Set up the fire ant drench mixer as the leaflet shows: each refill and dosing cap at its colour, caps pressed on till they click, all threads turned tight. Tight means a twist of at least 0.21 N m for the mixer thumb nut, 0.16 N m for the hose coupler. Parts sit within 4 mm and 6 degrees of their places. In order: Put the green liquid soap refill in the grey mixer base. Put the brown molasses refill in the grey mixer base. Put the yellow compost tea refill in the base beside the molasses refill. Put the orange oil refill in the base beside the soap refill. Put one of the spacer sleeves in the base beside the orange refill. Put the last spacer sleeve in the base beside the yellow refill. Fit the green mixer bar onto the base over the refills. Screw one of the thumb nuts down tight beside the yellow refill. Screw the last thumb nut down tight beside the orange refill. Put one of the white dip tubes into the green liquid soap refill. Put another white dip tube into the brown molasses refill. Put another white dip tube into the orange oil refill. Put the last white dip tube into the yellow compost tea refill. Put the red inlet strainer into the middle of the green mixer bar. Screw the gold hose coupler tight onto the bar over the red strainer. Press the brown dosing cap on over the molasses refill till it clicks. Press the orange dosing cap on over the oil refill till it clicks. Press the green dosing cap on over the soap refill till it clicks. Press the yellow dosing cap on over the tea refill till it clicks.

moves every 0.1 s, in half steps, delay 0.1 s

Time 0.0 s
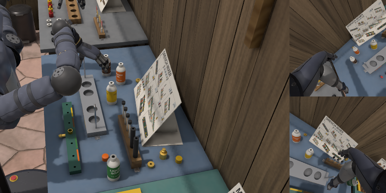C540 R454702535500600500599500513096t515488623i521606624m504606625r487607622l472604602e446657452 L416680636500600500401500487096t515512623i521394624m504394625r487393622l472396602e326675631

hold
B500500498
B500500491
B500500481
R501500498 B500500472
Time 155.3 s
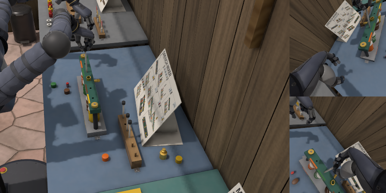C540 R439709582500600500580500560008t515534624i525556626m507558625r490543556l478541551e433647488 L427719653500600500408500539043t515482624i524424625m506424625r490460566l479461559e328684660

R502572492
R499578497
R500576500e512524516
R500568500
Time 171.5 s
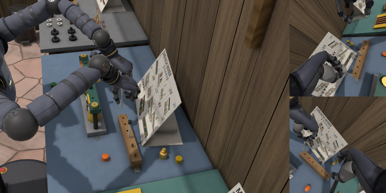C540 R493704489500600500589500546040t515519625i524574625m507574626r490540566l479540559e420668413 L485718534500600500407500538009t515467624i525443626m506443625r490460560l479460554e408661600

R523606548 L434436586500494500500t501489497m500504498l500499498e433454584
R513608529 L427448594501494503500i498507498m500505498r500499498e426464587
R505596512 L426456596501494503500t501489497l500499498e422476587
R501578503 L426462596499494502500r499499499e418486586
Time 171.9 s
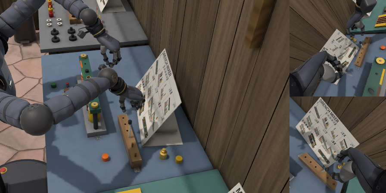C540 R497724498499600500589501546040t515519625i524574625m507574626r490540566l479540559e429670421 L472706551501600500406501534009t515467624i524443626m506443625r490459558l479459552e393651617

R498554499 L424466599499492502500e412494583
R498534499 L423472601502492501500e408504579
R500516500 L420478602502494501500r500498499e407516573
R500504500 L424484599501494503500e405526568
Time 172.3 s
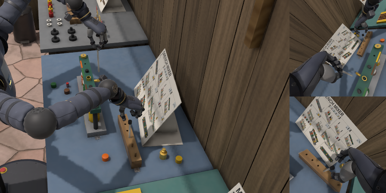C540 R497738499500600500589500546040t515519625i524574625m507574626r490540566l479540559e431674421 L453698575501600500404501528008t515467624i524443626m506444625r490458557l478458551e373649636

L431490592501494503500e414532556
L439498580501494503500e425536546
L453508561501494503500e442534536
L469518542e460528525
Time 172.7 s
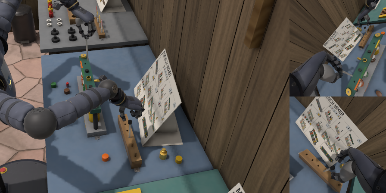C540 R497738499500600500589500546040t515519625i524574625m507574626r490540566l479540559e431674422 L439696594501600500403501523008t515467624i524443626m506444625r490457556l478458551e354656649

L484522523
L496522507
L500516500
L500510500
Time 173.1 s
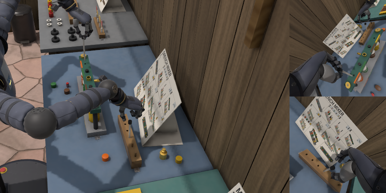C540 R497738499500600500589500546040t515519625i524574625m507574626r490540566l479540559e431674422 L435700598500600500403500522008t515467624i524443626m506444625r490457556l478458551e348661653

hold
hold
hold
L499500497
L500504493
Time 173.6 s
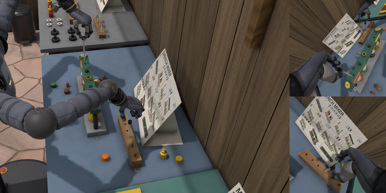C540 R497738499500600500589500546040t515519625i524574625m507574626r490540566l479540559e431674422 L435701598500600500403500522008t515467624i524443626m506444625r490457556l478458551e348662653

L501504491
L501506491
L500508493
L499510497
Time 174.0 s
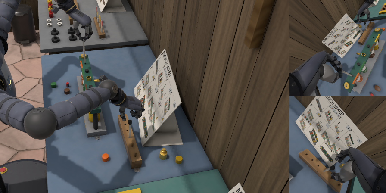C540 R497738499500600500589500546040t515519625i524574625m507574626r490540566l479540559e431674422 L435702597500600500403500522008t515467624i524443626m506444625r490457556l478458551e349661653

L500510500
L499512502
L500510500
hold
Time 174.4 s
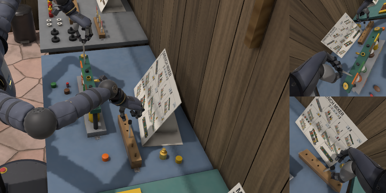C540 R497738499500600500589500546040t515519625i524574625m507574626r490540566l479540559e431674422 L435704596500600500403500522008t515467624i524443626m506444625r490457556l478458551e349662653

Li498508497m500504498
L498500499
hold
hold
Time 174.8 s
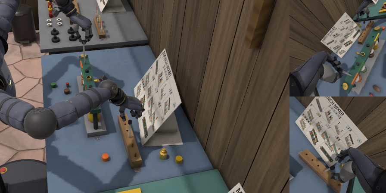C540 R497738499500600500589500546040t515519625i524574625m507574626r490540566l479540559e431674422 L435705596500600500403500522008t515467624i524443626m506444625r490457556l478458551e349662653

L500522507
L500544512
L498562511e495520509
L498574508e498520508
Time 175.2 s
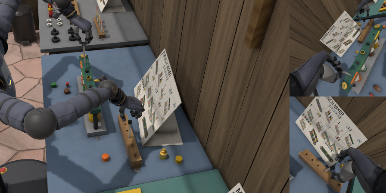C540 R497738499500600500589500546040t515519625i524574625m507574626r490540566l479540559e431674422 L435710597500600500403500522008t514467624i524444626m506444625r490457556l478458551e349665654

L499576502
L500574500
L500568500
L500558500
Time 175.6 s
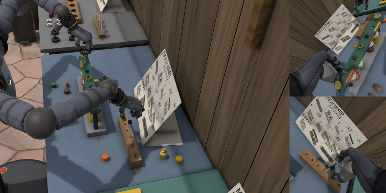C540 R497738499500600500589500546040t515519625i524574625m507574626r490540566l479540559e431674422 L435727598500600500403500523008t514467624i524444626m506444625r490457556l478458551e350670656

L499542502
L497528501e504504500
L498512499
L500502500
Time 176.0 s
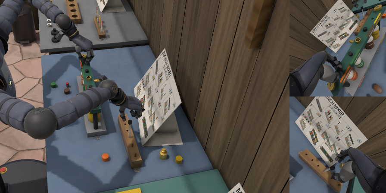C540 R497738499500600500589500546040t515519625i524574625m507574626r490540566l479540559e431674422 L435737598500600500403500523008t514467624i524444626m506444625r490457556l478458551e352673656

hold
hold
R500516500t500507500i500495500m500494500
R498532499
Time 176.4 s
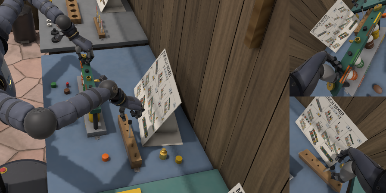C540 R497738499500600500589500546040t515519625i524574625m507574626r490540566l479540559e431674422 L435737598500600500403500523008t514467624i524444626m506444625r490457556l478458551e352673656

R498532499t500506500i500495500m500494500
R500522500t500506500i500495500m500494500
R500510500t499505500i500495500m500494500
Rt499505500i500495500m500494500
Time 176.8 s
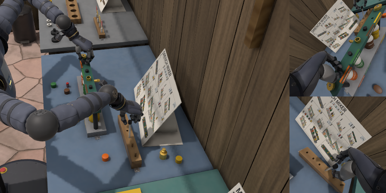C540 R497744499500600500589500546026t516527625i524568625m507567626r490540566l479540559e432676422 L435737598500600500403500523008t514467624i524444626m506444625r490457556l478458551e352673656

Rt500505500i500495500m500494500
Rt500506500i500495500m500494500
Rt500506500i500495500m500494500
Rt500502500i500494500m500494500
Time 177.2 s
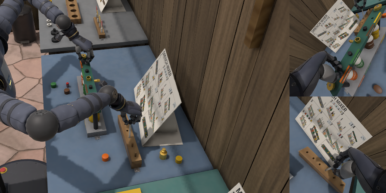C540 R497744499500600500589500546013t515533625i524562626m507560626r490540566l479540559e432677422 L435737598500600500403500523008t514467624i524444626m506444625r490457556l478458551e352673656

Rt500504499i500498500m500498499
Rt501510497i499498499m499497498r500500499l500500499
Rt501515495i499497498m499496497r500500497l500500497
Rt501515495i499495498m499494497
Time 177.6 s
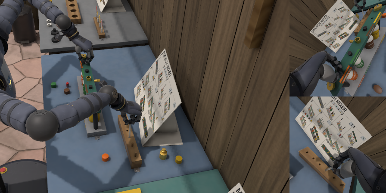C540 R497744499500600500589500546010t515533625i524560626m507558626r490540566l479540559e432677422 L435737598500600500403500523008t514467624i524444626m506444625r490457556l478458551e352673656

R500496500i499492498m500493497r500500497 Lt501491497i498506498m500502499
R500474500t501512496r500500497l501501498 L500498500t500497499i499502499m500501499
R500452500i498491497l501501498e493478500 L500496500t500501500i500499500m500499500
R500438500i498492497r500500497l501501498 Lt500502500i500498500m500498500
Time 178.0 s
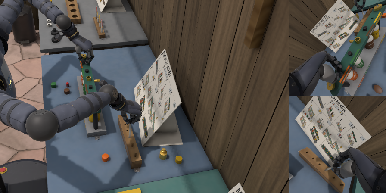C540 R497743499500600500589500546008t515536624i524561626m506557625r490540562l479540556e432676421 L435737598500600500403500523009t514467624i524443626m506443625r490457556l478458551e352673656

R497430501m500495498r500501497l500500498 L497494501t500503500i500497500m500497500
R492418507 L497474501t500504500i500496500m500496500
R480408514r500501498l500500498 L496448500t501511500i500486500m500487500r500502503l500501504
R457406530e488456509 L481418501500502500500t501509500m500487500r500501503l500501503
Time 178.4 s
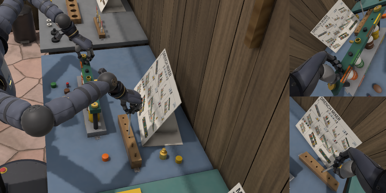C540 R496726499500600500589500546008t515535625i524560626m506556625r490541559l479541553e429670421 L435734599500600500403500523016t514471624i524440626m506440625r490457556l478458551e351672656

R435410548e488450516 L463400504500506500500r500502506l501502506
R419422559t500513496r500501498l500501499e490450522 L444410505500510500500t500501500r500501504l500501503
R412434567 L432440505500514500500
R409448570 L430492505500514500500r500500502l500500502
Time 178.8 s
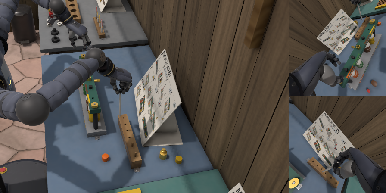C540 R483707509500600500589499546008t515535625i524560626m506556625r490541557l478541552e426660424 L427715599500600500404500526037t515479624i524427626m506427625r490459562l479461556e342670657

R409460570r499502499 L434544506499512502500r500500502
R415472566e494452543 L448586507499510502500r500500502
R425484558e493456544 L461614503499508502500r500500502l501500502
R442500545 L474628501502506501500
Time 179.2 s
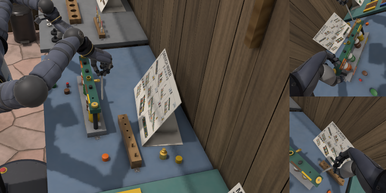C540 R463697524501600500589499546008t515535625i524560626m506556626r490543556l478542551e425650432 L414722600501600500406501535037t515479625i524427626m506427625r490459564l478461558e329682660

R460512530 L484628500502504501500
R480520514 L491622499r500501501
R495520504e506502506 L496614500e505532503
R500516500e503502502 L497596501
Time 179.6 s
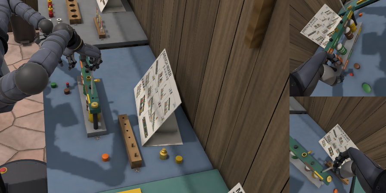C540 R454699531500600500589500546008t515535625i524560626m506556626r490543556l478542551e425646438 L409750600500600500408500538037t515479625i524427626m506427625r490459565l479461560e326691660

R500510500 L497578501
L499552502
L500532500
L498516499
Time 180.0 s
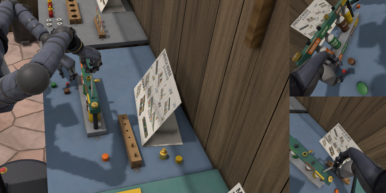C540 R453702531500600500589500546008t515535625i524560626m506556626r490543556l478542551e426646438 L409767601500600500408500538037t515479625i524427626m506427625r490460566l479461560e329695661

hold
hold
hold
R501502498
R503506499
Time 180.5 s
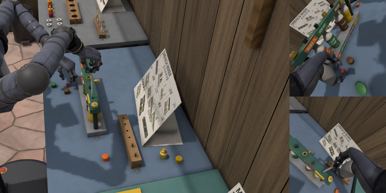C540 R453702531500600500589500546008t515535625i524560626m506556626r490543556l478542551e426646438 L409769600500600500408500538037t515479625i524427626m506427625r490460566l479461560e330695661

R502510501
R500510500
R498510499
R498510499
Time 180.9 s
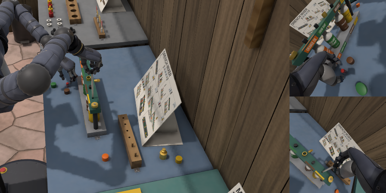C540 R454703531500600500589500546008t515535625i524560626m506556626r490543556l478542551e426647438 L409769600500600500408500538037t515479625i524427626m506427625r490460566l479461560e330695661

R500512500
R500510500
hold
hold
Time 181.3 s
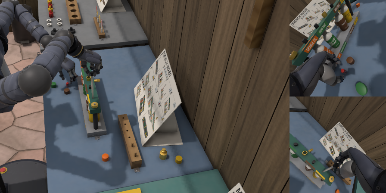C540 R454706531500600500589500546008t515535625i524560626m506556626r490543556l478542551e427647439 L409769600500600500408500538037t515479625i524427626m506427625r490460566l479461560e330695661

R499522497
R498544496
R498562496
R500572496e518518508
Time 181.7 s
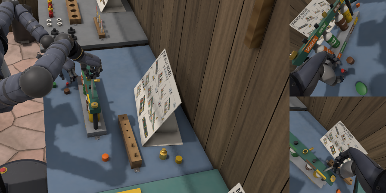C540 R453711531500600500589500546008t515535625i524560626m506556626r490543556l478542551e428649439 L409769600500600500408500538037t515479625i524427626m506427625r490460566l479461560e330695661

R499576497e521522512
R498576499e524526514 L500500500
R497568501
R498556499
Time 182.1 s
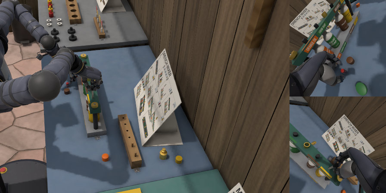C540 R453727530500600500589500546008t515535625i524560626m506556626r490543556l478542551e433654441 L409769600500600500408500538037t515479625i524427626m506427625r490460566l479461560e330695661

R500542500
R500528500
hold
R500502500
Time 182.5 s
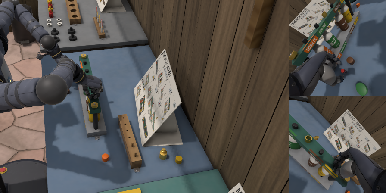C540 R453737530500600500589500546008t515535625i524560626m506556626r490543556l478542551e437659443 L409769600500600500408500538037t515479625i524427626m506427625r490460566l479461560e330695661

hold
hold
L498516499t500494500i500507500m500504501
L498530499
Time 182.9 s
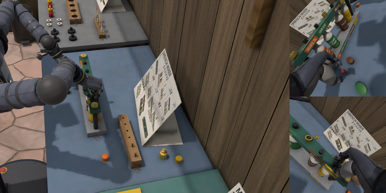C540 R453737530500600500589500546008t515535625i524560626m506556626r490543556l478542551e437659443 L409770600500600500408500538037t515479625i524427626m506427625r490460566l479461560e330695661

L499528497i500507500m500505500
L499518497t500495500i500507500m500506500
L498510499t500496500i500507500m500506500
Lt500495500i500507500m500506500
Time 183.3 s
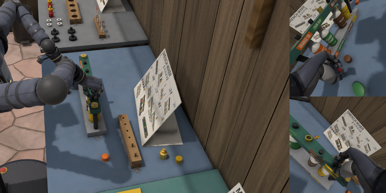C540 R453737530500600500589500546008t515535625i524560626m506556626r490543556l478542551e437659443 L408775600500600500408500538021t515472625i524437626m506434626r490460566l479461560e332696661

Lt500496500i500507500m500506500
Lt500495500i500507500m500506500
Lt500495500i500508499m500506500
Lt500497500m500506499
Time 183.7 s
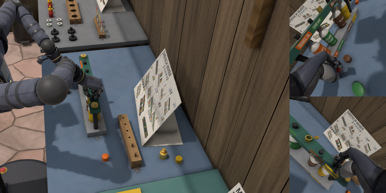C540 R453737530500600500589500546008t515535625i524560626m506556626r490543556l478542551e437659443 L408775600500600500408500538010t515467625i524444626m506440626r490460566l479461560e332697661

Lt500496499i499503499m500502499
Lt501491497i498503499m500503498r500499498l500500498
Lt501486495i498504498m500505497r500500497
Li499505498r500500497l501500497
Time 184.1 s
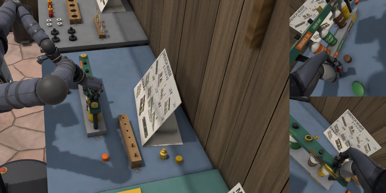C540 R453737530500600500589500546008t515535625i524560626m506556626r490543556l478542551e437659443 L408775600500600500408500538006t515466625i524447626m506442626r490460565l479461559e332697661

Li499507497m500508496r500500497
Lr500500497l501499498
Rt501509498i499493498m500497499 L500496500i498507498r500500497l500500498
R500500500t500503499i500498499m500499499 L500472500r500500497l500500498
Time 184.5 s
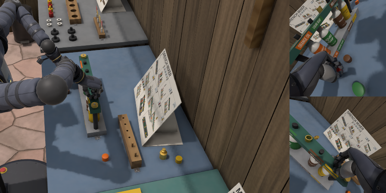C540 R453737530500600500589500546008t515535625i524560626m506556626r490543556l478542551e437659443 L408775600500600500408500538005t515465624i525448625m507442626r490460561l479460556e332697661

R500498500t500499500i500501500m500501500 L501444498
R498498499t500498500i500502500m500502500 L500416496r500499497l500499498
R498494499t500497500i499503500m500503500 L499394495
R501478498t500496500i499504500m500504500 L497382489
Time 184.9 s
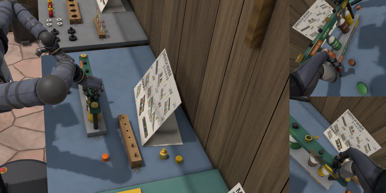C540 R453737530500600500589500546012t515533625i524562626m506558626r490543556l478542551e437659443 L408761600500600500408500538005t515466624i524448626m507442625r490459558l479460553e328695661

R507462495t500489500i500511500m500513500r500498504l501498502 L497378485i498505498r499499499l500499498
R532454481500502500500t500482500i500518500m500518500r500499503l500499503 L499376478
R561454463500504500500t500482500i500516500m500519500r500498507l501498506 L498376471
R586458448500506500500r500500504e474504453 L500380461497502501500r500499499
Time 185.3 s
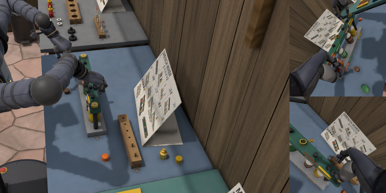C540 R458729527500600500589500545041t515519625i524577626m507574626r490542559l478540554e434657439 L408734596501600500408500538005t515466624i524448626m507442625r490458557l478459551e326691661

R603464437500506500500t500495499r500499503l500500503e478510457 L504382454e547436495
R609470436500506500500r500500502l500500502 L508386447e561422487
R613478434500506500500r500500502 L514394436e570414478
R613488434500508500500r500500502 L531416423e583412469
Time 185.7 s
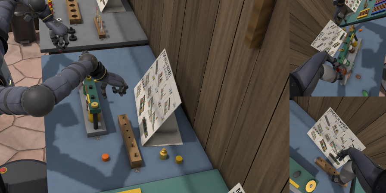C540 R481721514500600500591500541056t515512624i523582626m507582626r490541563l478539558e430659430 L408708585501600499408501539005t515466624i524448626m507442625r490458556l478459551e336677659

R614496432498508499500r500500502l501500501 L548442417498500499500e590416457
R614508432499506497500 L569484422e593440455
R612520435501506498500r500499501 L586522436497500498500e593468455
R608536438500508500500 L593554459e585496466
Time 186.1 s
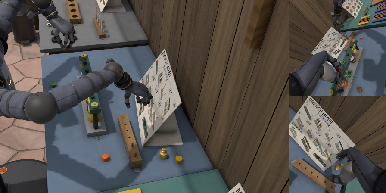C540 R506721499500600500593500536056t515512624i523582626m507582626r490541565l479539559e432664428 L421699568501600499408501539005t515466624i524448626m507442625r490458556l478459551e356660650

R602552444498508499500 L593574480e574516476
R591572451499506497500 L579582495
R576590456499504497500 L562580504
R556602468 L541570505
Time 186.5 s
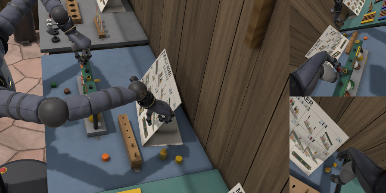C540 R528735487499600500595501531056t515512624i523582626m507582626r490540566l479539559e438673433 L439714564500600498408501539005t515466624i524448626m507442625r490458556l478459551e373662644

R534604481501502498500 L523560504
R517592491 L509544505
R506576497 L501528503498500499500
R502552501 L499516502e499502502
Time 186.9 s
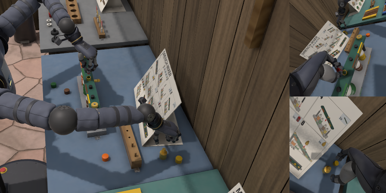C540 R535754482499600500595501530056t515512624i523582626m507582626r490540566l479539559e443686438 L444725564501600498408502539005t515466624i524448626m507442625r490458556l478459551e379668643

R498534503 L499508502
R499516502 L500502500
hold
hold
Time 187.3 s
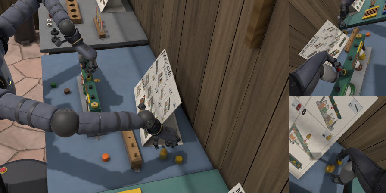C540 R535762482500600500595500530056t515512624i523582626m507582626r490540566l479539559e444690439 L444728564501600497408502539005t515466624i524448626m507442625r490458556l478459551e379669644

hold
L497502501t502487496i499505498r500499499
L498506499
L500510500
L500510500
L500510500
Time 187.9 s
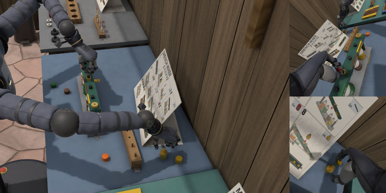C540 R535762482500600500595500530056t515512624i523582626m507582626r490540566l479539559e444690439 L444729564501600497408502539005t516465624i524448626m507442625r490457556l478459551e379669644

L500510500
L500510500
R500500500 L500510500
L500512500
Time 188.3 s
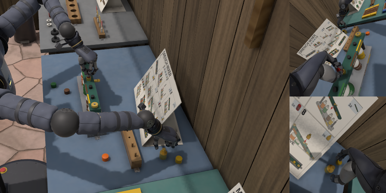C540 R535762482500600500595500530056t515512624i523582626m507582626r490540566l479539559e444690439 L444731564501600497408502539005t516465624i524448626m507442625r490457556l478459551e380670644

L500512500
L500508500
L500504500
hold
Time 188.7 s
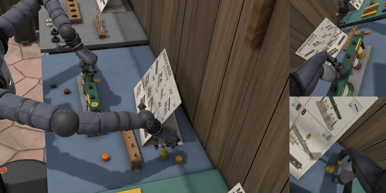C540 R535762482500600500595500530056t515512624i523582626m507582626r490540566l479539559e444690439 L444734564501600497408502539005t516465624i524448626m507442625r490457556l478459551e380672644

hold
R500520500t500505501i500496500m500494500
R500538500
R500546500t500505500i500495500m500494500e508516514
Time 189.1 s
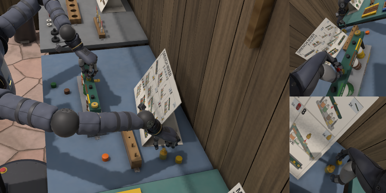C540 R535764482500600500595500530054t515512624i523582626m507581626r490540566l479539559e445691440 L444734564501600497408502539005t516465624i524448626m507442625r490457556l478459551e380672644

R500546500t500504500i500495500m500494500e508518514
R500536500t500504500i500494500m500494500
R500526500t500504500i500494500m500494500
R500512500t500505500i500494500m500494500
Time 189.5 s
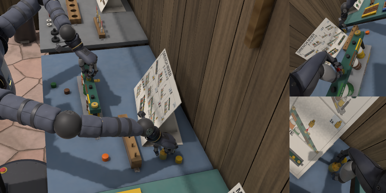C540 R535773482500600500595500530042t515518625i523576626m506574626r490540566l479539559e446695442 L444734564501600497408502539005t516465624i524448626m507443625r490457556l478459551e380672644

Rt500505500i500494500m500494500
Rt500505500i500494500m500494500
Rt500505500i500494500m500499500
Rt500501500i500494500m500500499
